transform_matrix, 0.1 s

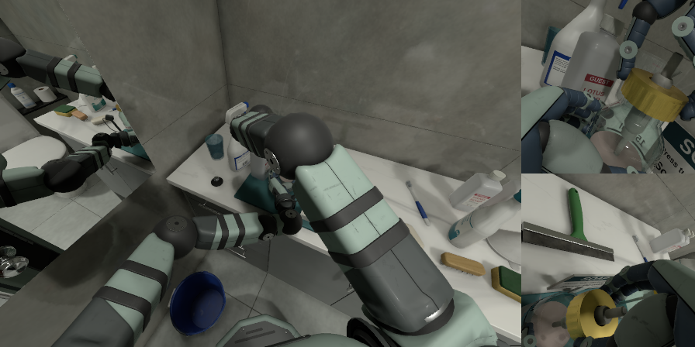R 566 -207 146, -7 0 -100, -2 -100 1, 42, tips 13 12 104, 20 67 105, 6 66 105, -8 37 47. L 562 -204 82, 68 -68 -25, -71 -71 0, 60, tips 15 -4 104, 19 -77 105, 4 -77 105, -10 -76 102. Base. Head -12 48. Camera 132 -17 607, 65 -14 -75, -21 -98 0
right matrix: 0.997 -0.024 -0.069 0.566 -0.025 -1.000 -0.005 -0.207 -0.069 0.006 -0.998 0.146; gripper: 0.042; thumb: 0.013 0.012 0.104; index: 0.020 0.067 0.105; middle: 0.006 0.066 0.105; ring: -0.008 0.037 0.047
left matrix: 0.177 -0.707 0.685 0.562 -0.179 -0.707 -0.684 -0.204 0.968 -0.001 -0.252 0.082; gripper: 0.060; thumb: 0.015 -0.004 0.104; index: 0.019 -0.077 0.105; middle: 0.004 -0.077 0.105; ring: -0.010 -0.076 0.102
base: 0.000 0.000 0.000
head: -0.208 0.839

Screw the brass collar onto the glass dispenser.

right matrix: 0.997 -0.025 -0.073 0.566 -0.025 -1.000 0.001 -0.206 -0.073 0.000 -0.997 0.146; gripper: 0.027; thumb: 0.013 0.028 0.102; index: 0.019 0.059 0.104; middle: 0.006 0.060 0.104; ring: -0.008 0.036 0.047
left matrix: 0.184 -0.703 0.687 0.563 -0.178 -0.711 -0.680 -0.202 0.967 0.003 -0.256 0.079; gripper: 0.045; thumb: 0.017 -0.051 0.090; index: 0.017 -0.049 0.101; middle: 0.004 -0.063 0.103; ring: -0.010 -0.071 0.102
